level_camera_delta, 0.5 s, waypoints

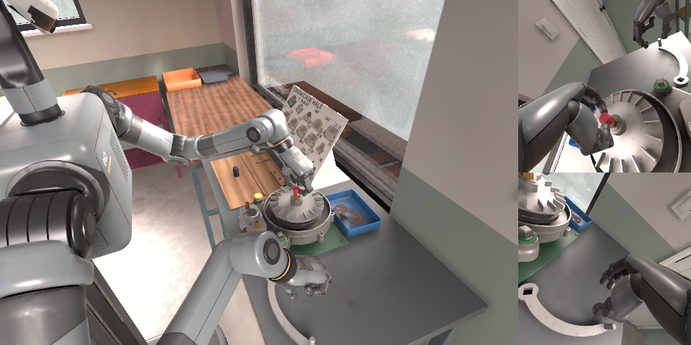R 57 597 369, -1 100 -2, 95 1 31, 38, tips 16 19 124, 26 74 125, 6 74 125, -13 41 66. L 76 551 669, -1 100 0, -78 -1 62, 7, tips 17 -29 107, 25 -61 109, 6 -44 65, -13 -42 59. Base. Camera 702, -5 58 82, 100 8 0

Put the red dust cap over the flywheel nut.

R500500500500500500501t500500500i500500500m500500500r500500499 L500504500500500500497t501497499i500502500m500499500r500499499 B500500500
